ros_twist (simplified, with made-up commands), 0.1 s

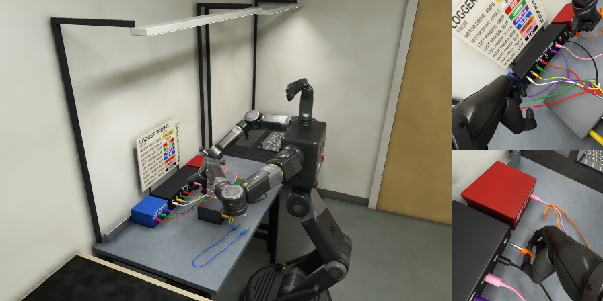R 564 -107 862, 32 32 -89, -3 -94 -34, 1, tips 18 36 105, 19 58 107, 6 46 62, -10 44 55, -22 42 50. L 445 244 999, 0 0 -100, -94 35 0, 17, tips 16 -25 106, 17 -69 107, 6 -44 75, -10 -40 66, -22 -39 60. Base. Camera -269 1595 1947, 35 -83 -43, -92 -38 -1

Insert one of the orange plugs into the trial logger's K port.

right_twist: {linear: {x: 0.000, y: -0.001, z: -0.036}, angular: {x: 0.00, y: 0.00, z: 0.00}}
right_gripper: {position: 0.000}
right_thumb: {thumb_x: 0.000, thumb_y: 0.000, thumb_z: 0.000}
right_index: {index_x: 0.000, index_y: 0.000, index_z: 0.000}
right_middle: {middle_x: 0.000, middle_y: 0.000, middle_z: 0.000}
right_ring: {ring_x: 0.000, ring_y: 0.000, ring_z: 0.000}
right_little: {little_x: 0.000, little_y: 0.000, little_z: 0.000}
left_twist: {linear: {x: 0.000, y: 0.000, z: 0.000}, angular: {x: 0.00, y: 0.00, z: 0.00}}
left_gripper: {position: 0.017}
left_thumb: {thumb_x: 0.000, thumb_y: 0.000, thumb_z: 0.000}
left_index: {index_x: 0.000, index_y: 0.000, index_z: 0.000}
left_middle: {middle_x: 0.000, middle_y: 0.000, middle_z: 0.000}
left_ring: {ring_x: 0.000, ring_y: 0.000, ring_z: 0.000}
left_little: {little_x: 0.000, little_y: 0.000, little_z: 0.000}
cmd_vel: {linear: {x: 0.000, y: 0.000}, angular: {z: 0.00}}
